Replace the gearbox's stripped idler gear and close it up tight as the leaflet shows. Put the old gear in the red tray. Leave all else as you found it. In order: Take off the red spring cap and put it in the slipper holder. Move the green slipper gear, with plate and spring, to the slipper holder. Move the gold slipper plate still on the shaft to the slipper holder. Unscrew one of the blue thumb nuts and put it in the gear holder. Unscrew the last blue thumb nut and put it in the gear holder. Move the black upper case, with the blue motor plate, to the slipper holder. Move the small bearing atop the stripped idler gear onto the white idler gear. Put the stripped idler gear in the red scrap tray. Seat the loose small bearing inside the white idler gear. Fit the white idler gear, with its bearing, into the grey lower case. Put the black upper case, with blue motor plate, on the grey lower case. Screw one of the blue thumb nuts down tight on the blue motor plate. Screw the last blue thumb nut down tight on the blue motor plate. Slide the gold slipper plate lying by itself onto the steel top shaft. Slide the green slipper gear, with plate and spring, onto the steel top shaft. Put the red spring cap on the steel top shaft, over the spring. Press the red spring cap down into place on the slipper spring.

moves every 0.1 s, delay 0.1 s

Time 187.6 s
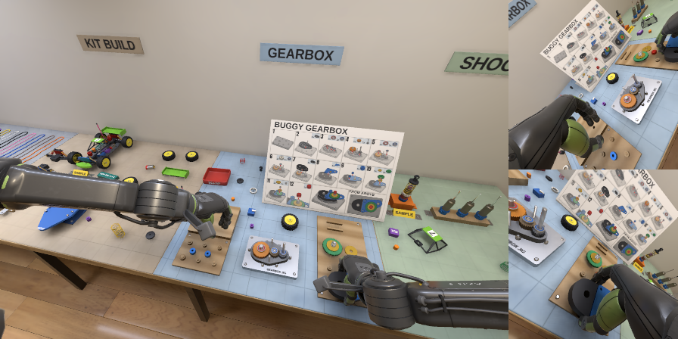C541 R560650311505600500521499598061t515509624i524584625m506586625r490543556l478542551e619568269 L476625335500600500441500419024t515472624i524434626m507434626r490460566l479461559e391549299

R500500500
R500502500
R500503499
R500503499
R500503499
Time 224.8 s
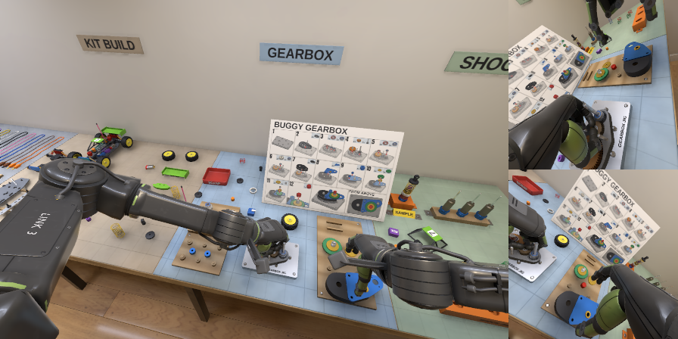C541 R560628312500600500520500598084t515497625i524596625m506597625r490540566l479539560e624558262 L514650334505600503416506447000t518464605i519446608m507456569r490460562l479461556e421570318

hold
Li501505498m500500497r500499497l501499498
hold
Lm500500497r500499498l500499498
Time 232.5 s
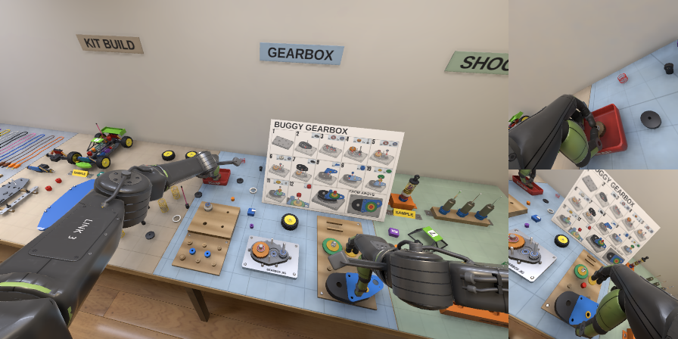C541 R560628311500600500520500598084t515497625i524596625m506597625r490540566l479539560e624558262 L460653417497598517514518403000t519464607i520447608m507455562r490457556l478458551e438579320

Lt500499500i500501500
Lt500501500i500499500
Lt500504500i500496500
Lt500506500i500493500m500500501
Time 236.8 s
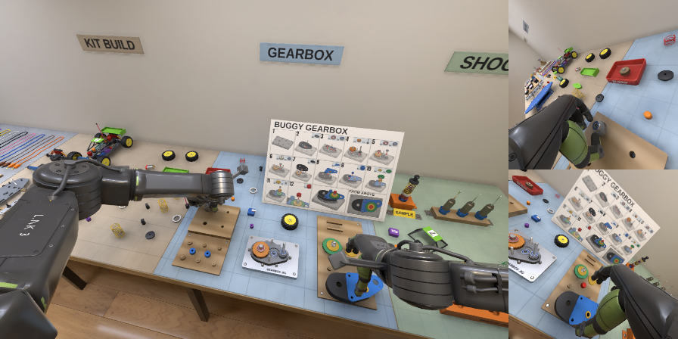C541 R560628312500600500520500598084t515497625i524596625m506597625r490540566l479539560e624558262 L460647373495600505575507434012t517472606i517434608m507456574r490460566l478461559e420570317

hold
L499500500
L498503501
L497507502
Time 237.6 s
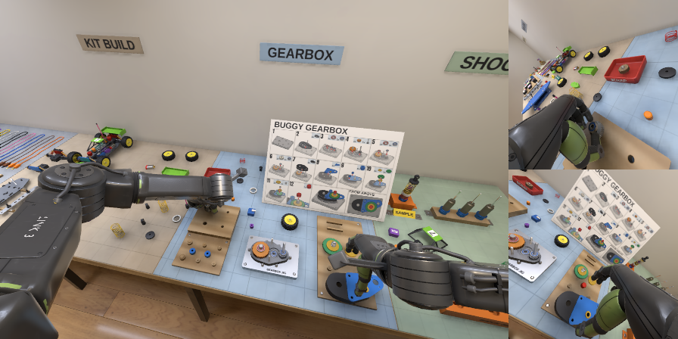C541 R560628312500600500520500598084t515497625i524596625m506597625r490540566l479539560e624558262 L459651374495600505575507434012t517472606i517434608m507456574r490460566l478461559e421572317

L500499499
hold
Lt500498500i500501499
L500500499i500503499m500500499r500500499
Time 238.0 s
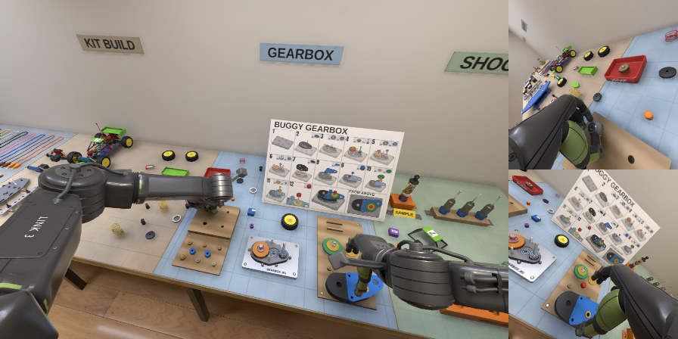C541 R560628312500600500520500598084t515497625i524596625m506597625r490540566l479539560e624558262 L459651374495600505575507434012t517472606i517434608m507456574r490460566l478461559e421572317

L500501499t500495499i501505498m500500497r500500497l501499498
L500502499t500495498i501506498
Lm500500497r500500497l501499497
Lt501496499i501504499m500500497r500500497
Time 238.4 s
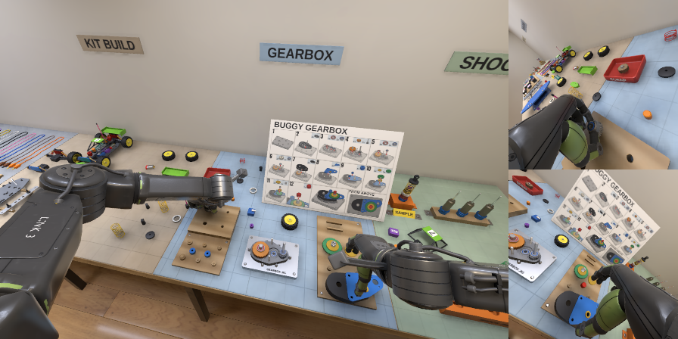C541 R560628312500600500520500598084t515497625i524596625m506597625r490540566l479539560e624558262 L459652374495600505575507434006t517468605i518438606m507456571r490460563l479460557e421573317

Lt501496500m500500497r500500497l500500498
L499501499m500500497r500500497l500500498
Lt501497500m500500497r500500497l500500498
Lt501499501i500502500m500500497l500499498
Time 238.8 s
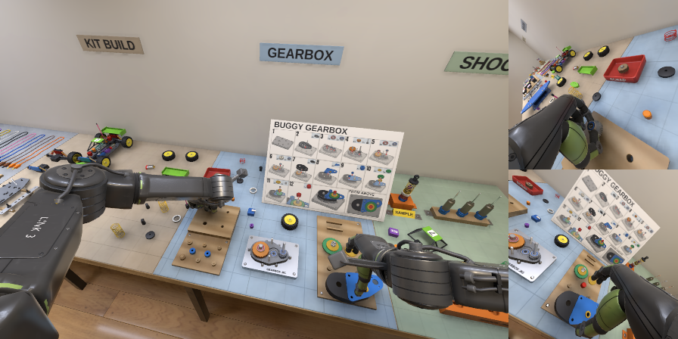C541 R560628312500600500520500598084t515497625i524596625m506597625r490540566l479539560e624558262 L459651374495600505575507434005t517467605i519438607m507456567r490460560l479460554e421573317

L498502500t500500501m500499498r500499499
Lt500501501i500501500m500499500r499498500
Lm500500502r500499501l500501501
Lt500501501m500501503r500500502l500501502
L499502499m500501504r500500503l501501503
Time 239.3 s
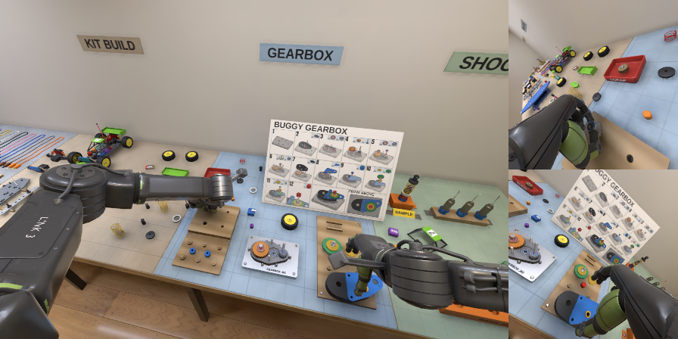C541 R560628312500600500520500598084t515497625i524596625m506597625r490540566l479539560e624558262 L459651374495600505574507434005t517467605i518438607m507456566r490459559l478459553e421573317

Lt500501502i499500500r500500503
Lm500500503l500500502
Lr500501502
Ll500500501
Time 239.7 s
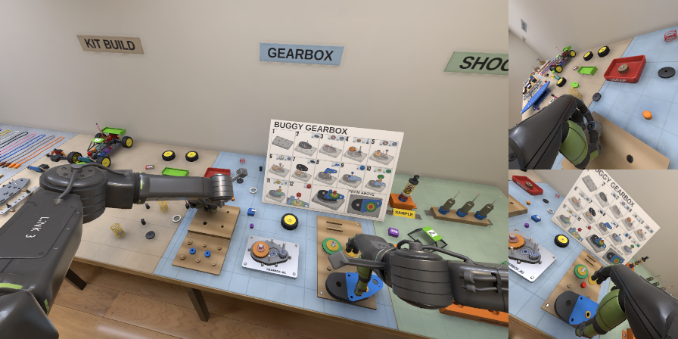C541 R560628312500600500520500598084t515497625i524596625m506597625r490540566l479539560e624558262 L459651374495600505575507434005t517468605i518438607m507457570r490459562l479460556e421573317

Li500502500m500500501
Lt501498500i501504499
Lt501495499i501507497m500500497r500499498l500500498
Lt501494498r500500497
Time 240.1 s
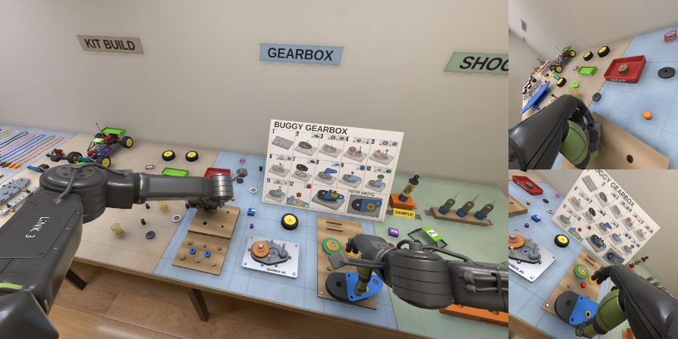C541 R560628312500600500520500598084t515497625i524596625m506597625r490540566l479539560e624558262 L459651374495600505575507434005t517468605i518438607m507457572r490460563l479460557e421573317

Lt501493498i501507497m500500497r500500497l501499498
Lm500500497r500500497l501499498
Lm500500497l501499498
Lm500500497r500499497l500500498
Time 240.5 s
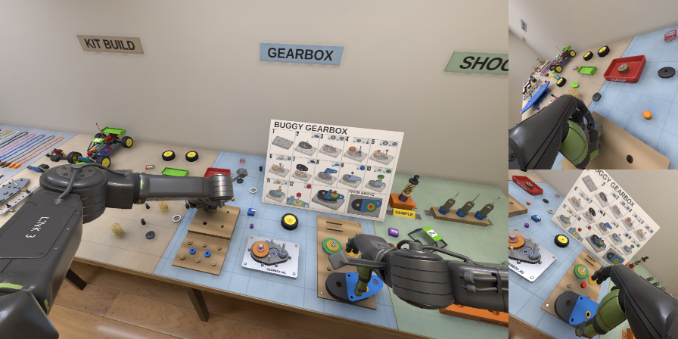C541 R560628312500600500520500598084t515497625i524596625m506597625r490540566l479539560e624558262 L459651374495600505575507434004t517467605i518439607m507457568r490460560l479459554e421573317

hold
Lm500499498l500499498
Lr499499498
hold
hold
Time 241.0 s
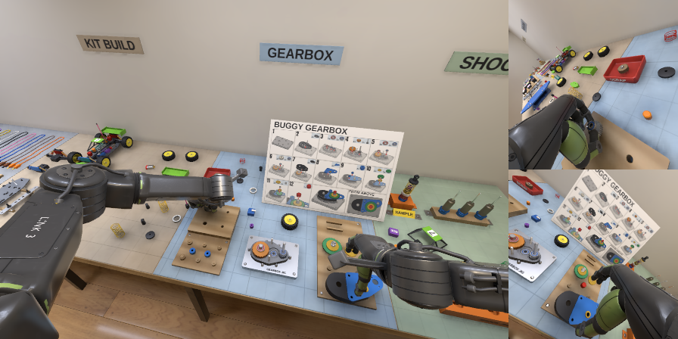C541 R560628312500600500520500598084t515497625i524596625m506597625r490540566l479539560e624558262 L459651374495600505575507434004t517466605i518439607m507456564r490458556l478458551e421573317

L498500499
L498498499499500501500
L499496499
L500493499
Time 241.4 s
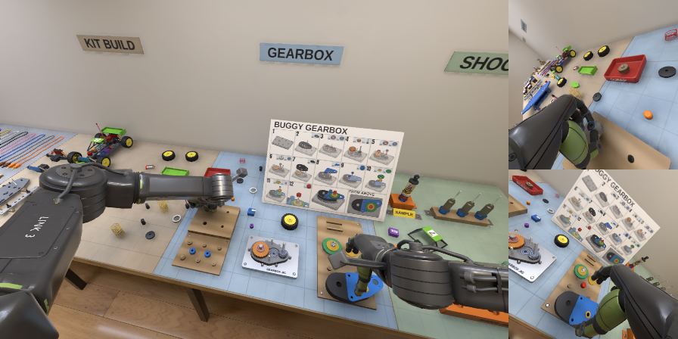C541 R560628312500600500520500598084t515497625i524596625m506597625r490540566l479539560e624558262 L459651374494600504574507434004t518467605i518439607m507456564r490458556l478458551e421572317

L500490499
L499489499
L499488499
L500487499
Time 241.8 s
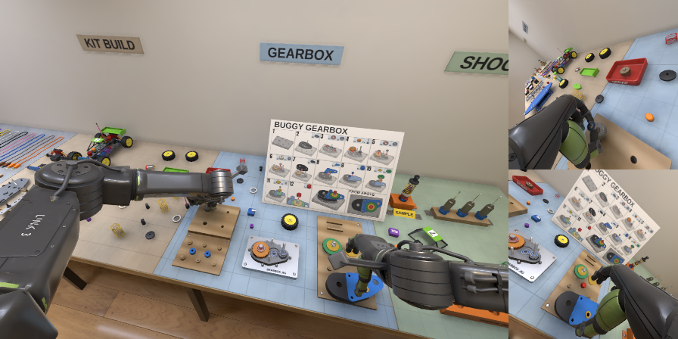C541 R560628312500600500520500598084t515497625i524596625m506597625r490540566l479539560e624558262 L459648374494600504575507434004t518467606i518439607m507456564r490458556l478458551e420571317

L500489499
L500493499
hold
L500498499
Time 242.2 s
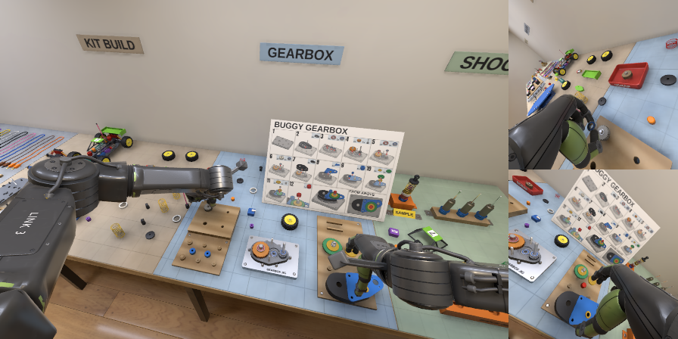C541 R560628312500600500520500598084t515497625i524596625m506597625r490540566l479539560e624558262 L459644374494600504575507434004t518467606i518439607m507456564r490458556l478458551e419569317

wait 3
L496499499
L492499499
L491499498
L492499498
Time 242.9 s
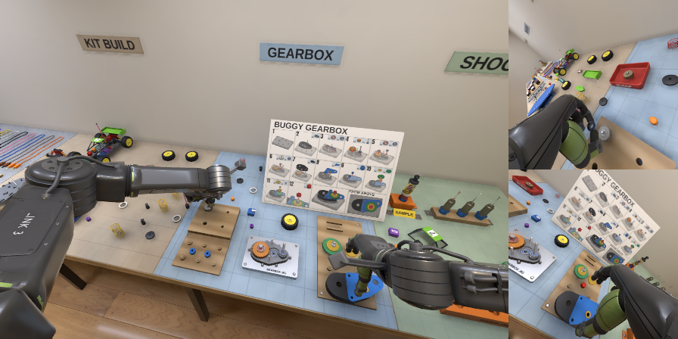C541 R560628312500600500520500598084t515497625i524596625m506597625r490540566l479539560e624558262 L457644374494600504574507434004t518467606i518439607m507456564r490458556l478458551e418569317

hold
hold
hold
hold
hold
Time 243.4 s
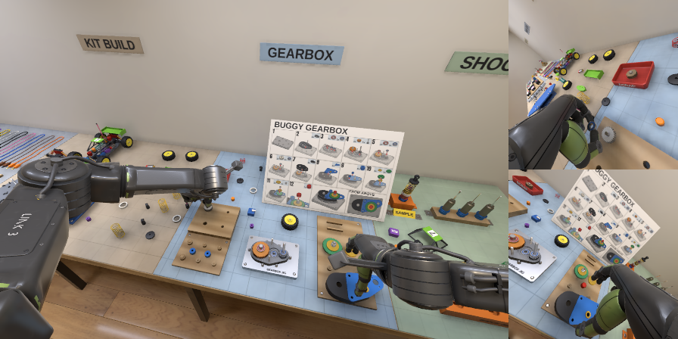C541 R560628312500600500520500598084t515497625i524596625m506597625r490540566l479539560e624558262 L455644374494600504574507434004t518467606i518439607m507456564r490458556l478458551e416568316

L501500499500500499500
L503502499501500498500
L506506499502500496500
L508508499502500495500
L507508499502500495500
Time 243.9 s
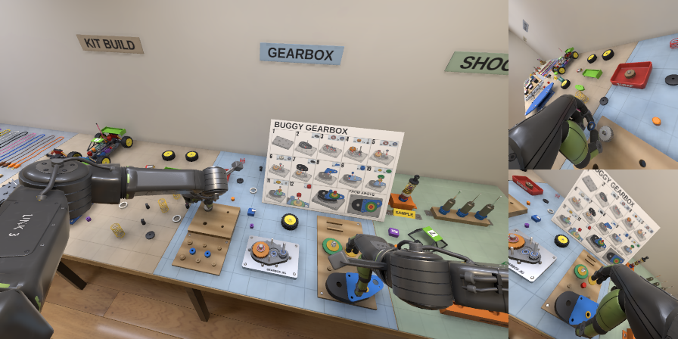C541 R560628312500600500520500598084t515497625i524596625m506597625r490540566l479539560e624558262 L457645374497600506575506434004t518467606i518439607m507456564r490458556l478458551e416569316

L506507500502500496500
L503505499
L501503499
L500501499
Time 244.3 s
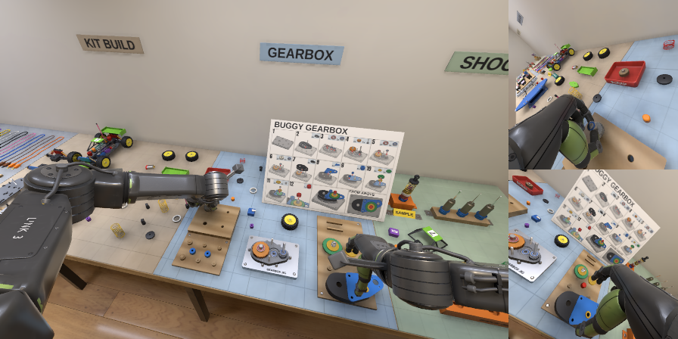C541 R560628312500600500520500598084t515497625i524596625m506597625r490540566l479539560e624558262 L460649374503600508575503434004t518467606i518439607m507456564r490458556l478458551e417571315

hold
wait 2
L500500499
L500501499
L500501499
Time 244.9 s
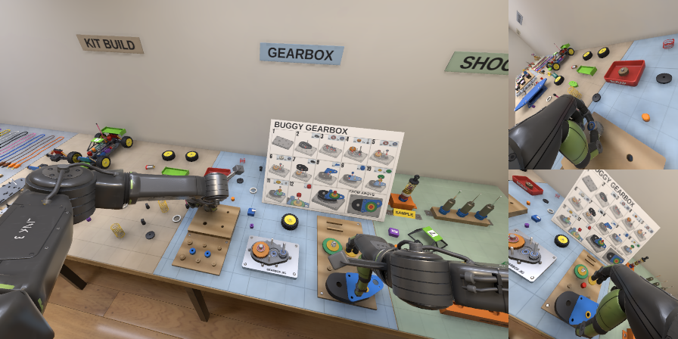C541 R560628312500600500520500598084t515497625i524596625m506597625r490540566l479539560e624558262 L460650374503600508575503434004t518467606i518439607m507456564r490458556l478458551e417572316

L500501499
L499501499
L499501499
L499501499
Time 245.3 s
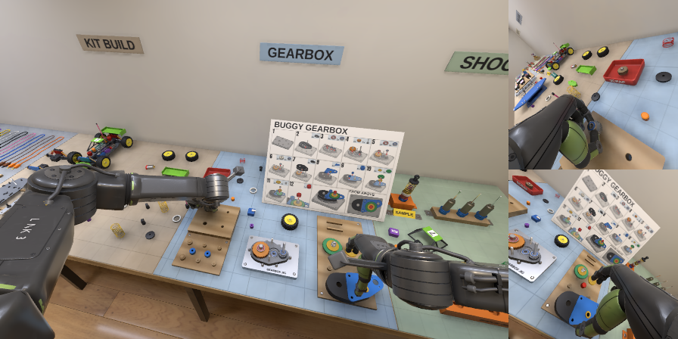C541 R560628312500600500520500598084t515497625i524596625m506597625r490540566l479539560e624558262 L460651374503600508575503434004t518467606i518439607m507456564r490458556l478458551e417572316

L500502499
L500502499
L500502499t500494498i502508496m500499499r500499500
L500499499
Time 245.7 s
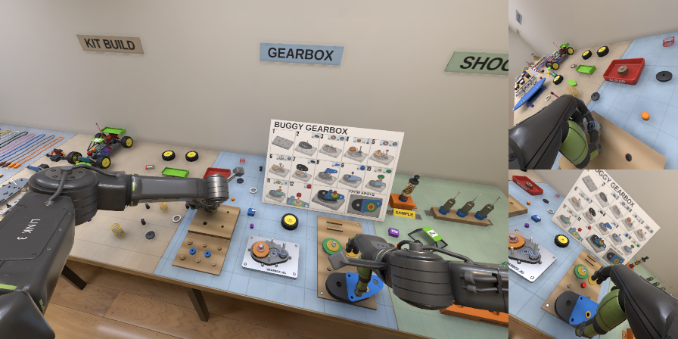C541 R560628312500600500520500598084t515497625i524596625m506597625r490540566l479539560e624558262 L460651374503600508575503434004t518467605i518439607m507456564r490458556l478458551e418573316

hold
hold
hold
hold
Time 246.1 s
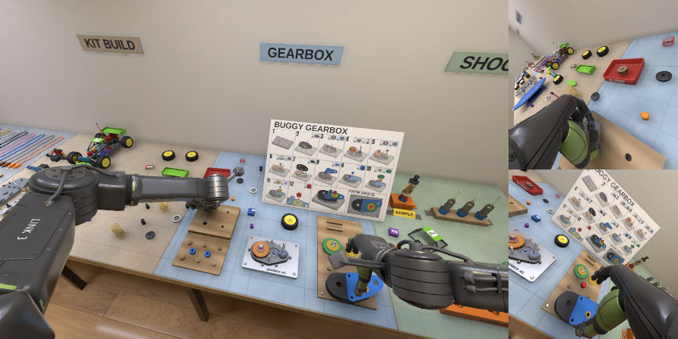C541 R560628312500600500520500598084t515497625i524596625m506597625r490540566l479539560e624558262 L460651374503600508575503434005t517467606i519440607m507455563r490457556l478458551e418573316

hold
L498497499500500499500
L497495499501500497500
L496495500502500496500
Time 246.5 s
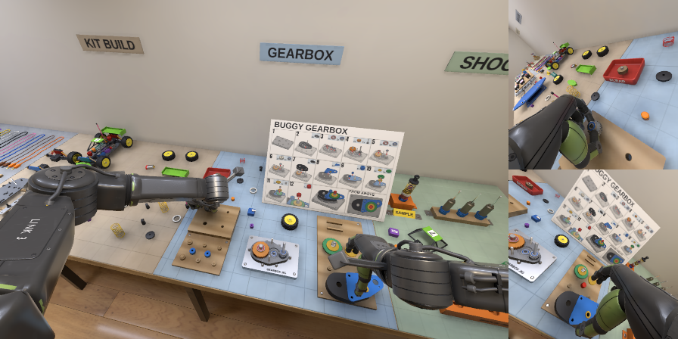C541 R560628312500600500520500598084t515497625i524596625m506597625r490540566l479539560e624558262 L459651374504600508575502434005t517467606i519440607m507455563r490457556l478458551e416572315

L495497499502500495500
L496498499
L499498499501500498500
hold
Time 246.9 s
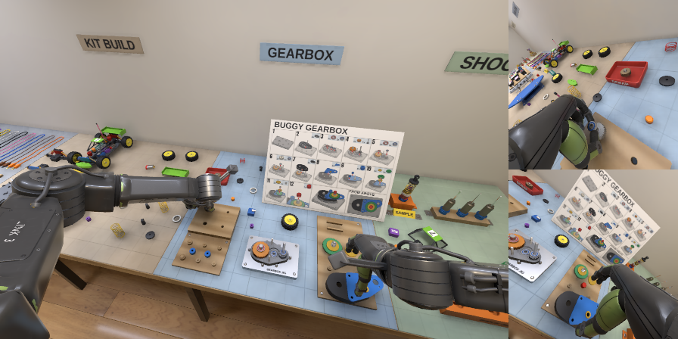C541 R560628312500600500520500598084t515497625i524596625m506597625r490540566l479539560e625558262 L458650374509599510575500434005t517467606i519440607m507455563r490457556l478458551e413572314

L500499499
hold
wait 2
L500500499t501493497i500507497
hold
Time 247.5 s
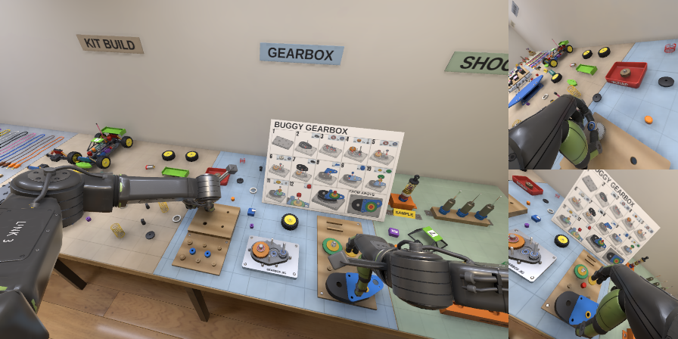C541 R560628312500600500520500598084t515497625i524596625m506597625r490540566l479539560e625558262 L458650374510599511575500434005t517467606i519440607m507455563r490457556l478458551e413572313

hold
hold
L499499499
L499501499
L500502499
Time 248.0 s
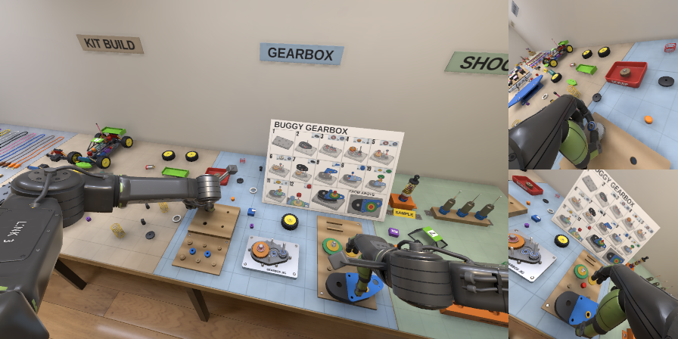C541 R560628312500600500520500598084t515497625i524596625m506597625r490540566l479539560e624558262 L458650374510599511575500434005t517467606i518440607m507455563r490457556l478458551e413572313

L500502499
L500501499
L500502499
L500502499
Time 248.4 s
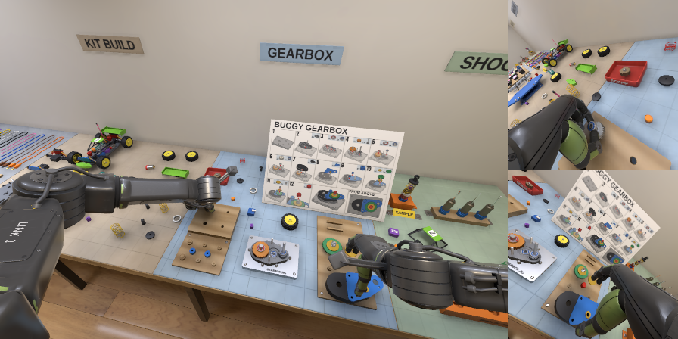C541 R560628312500600500520500598084t515497625i524596625m506597625r490540566l479539560e624558262 L458652374510599511575500434005t517467605i518440607m507455563r490457556l478458551e413573314

L500499499
hold
hold
hold
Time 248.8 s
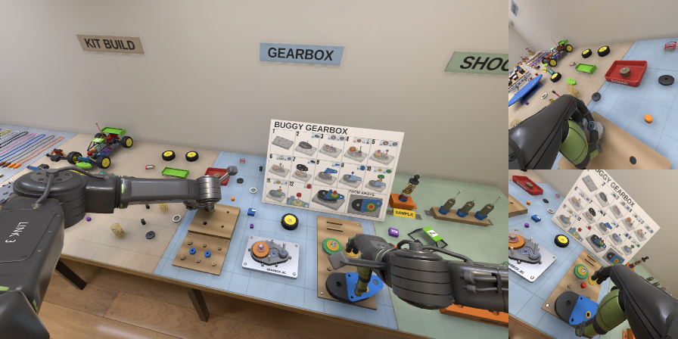C541 R560628312500600500520500598084t515497625i524596625m506597625r490540566l479539560e625558262 L458651374510599510575500434005t517467606i518439607m507455563r490457556l478458551e413573314

hold
hold
L499498499500500501500t500495498i501506497
L499497499499500502500t500498499i500502499
L500495499498500505500t500501500i500499500
